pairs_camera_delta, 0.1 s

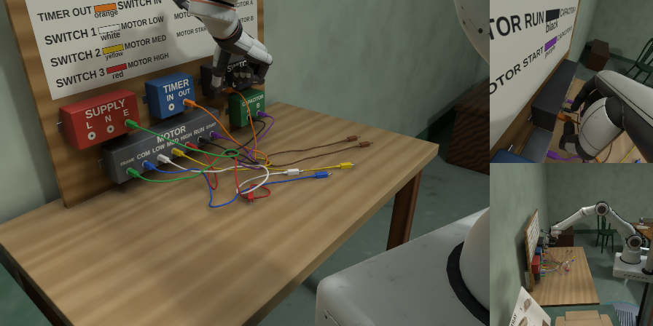R -36 -189 1035, -22 69 69, 69 -39 61, 12, tips 25 43 155, 25 91 156, 9 61 104, -14 59 90, -31 56 81. Base. Camera 497, -4 -88 -48

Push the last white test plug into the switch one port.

position x=+13 y=-4 z=-15 rotation rx=-0.3 ry=+0.1 rz=+0.0 grip=-1 thumb thumb_x=+0 thumb_y=+1 thumb_z=+0 index index_x=+0 index_y=-2 index_z=+0 middle middle_x=+0 middle_y=+0 middle_z=+1 ring ring_x=+0 ring_y=+0 ring_z=+2 little little_x=+1 little_y=+0 little_z=+2 | base forward=+0 left=+0 turn_left=+0.0
